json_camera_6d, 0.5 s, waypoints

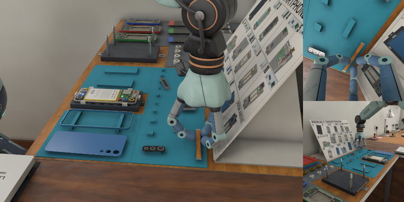R 96 75 667, 1 88 47, 99 4 -9, 16, tips 0 -16 133, 14 8 133, -13 8 133. Base. Camera 399, 0 -88 -47
{"arm": {"position": [0.096, 0.075, 0.667], "rotation": [0.103, -0.469, 0.877, 0.995, 0.041, -0.095], "gripper": 0.016, "thumb": [0.000, -0.016, 0.133], "index": [0.014, 0.008, 0.133], "middle": [-0.013, 0.008, 0.133]}, "base": [0.000, 0.000, 0.000]}

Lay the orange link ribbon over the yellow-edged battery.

{"arm": {"position": [0.096, 0.086, 0.672], "rotation": [0.102, -0.469, 0.877, 0.995, 0.040, -0.095], "gripper": 0.016, "thumb": [0.000, -0.016, 0.133], "index": [0.013, 0.008, 0.133], "middle": [-0.014, 0.008, 0.133]}, "base": [0.000, 0.000, 0.000]}
